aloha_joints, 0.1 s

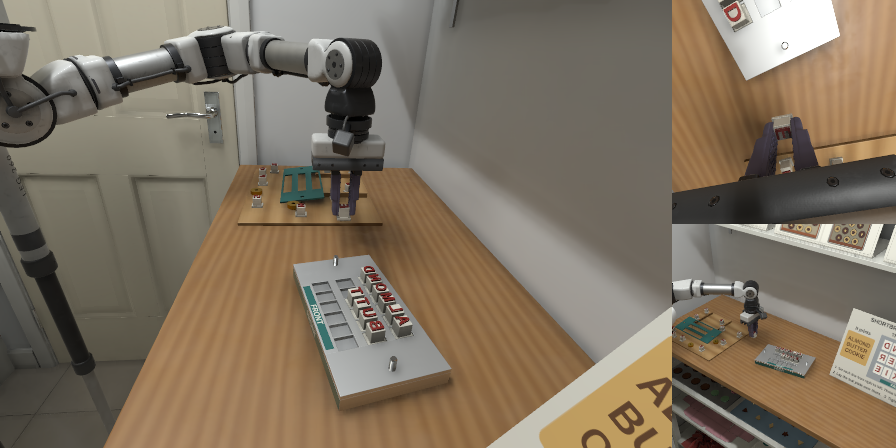R joints -36 103 89 100 78 89 35, 738 -126 87, 1 1 -100, -99 15 -1, 17. Torso joints 628. Base. Camera 571 -640 329, 26 85 -45, 96 -26 5
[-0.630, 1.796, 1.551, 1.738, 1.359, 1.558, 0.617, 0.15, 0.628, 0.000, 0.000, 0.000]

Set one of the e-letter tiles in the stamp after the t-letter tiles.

[-0.496, 1.797, 1.566, 1.714, 1.350, 1.541, 0.431, 0.00, 0.628, 0.000, 0.000, 0.000]
